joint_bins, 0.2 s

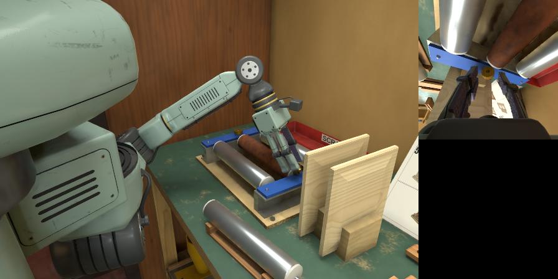R joints -57 79 62 106 76 95 33, 710 -36 105, 6 -50 -87, 99 12 0, 42. Torso joints 610. Base. Camera 104 -343 477, 65 64 -42, 68 -73 -6

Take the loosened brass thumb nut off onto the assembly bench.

128 126 131 130 131 126 127 90 128 128 128 128
